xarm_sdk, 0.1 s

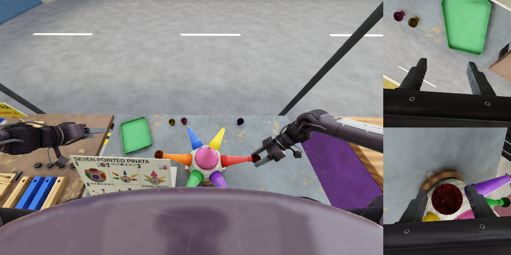R 327 -312 950, -27 58 -77, -85 22 47, 62. L 395 404 1088, 55 -26 -80, -14 91 -39, 62. Base. Head 0 57. Camera 123 0 1558, 54 0 -84, 0 -100 0
right.set_servo_cartesian([326.5, -311.7, 949.8, 148.5, 25.8, -119.4])
right.set_gripper_position(478)
left.set_servo_cartesian([395.1, 403.6, 1087.5, -154.0, 27.6, -158.5])
left.set_gripper_position(480)
base.move(0.0, 0.0, 0.0)
head.move(-0.1, 57.4)

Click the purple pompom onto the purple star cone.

right.set_servo_cartesian([336.0, -330.4, 974.3, 148.4, 25.5, -120.2])
left.set_servo_cartesian([394.9, 403.6, 1087.6, -153.9, 27.6, -158.5])
base.move(0.0, -0.1, 0.0)
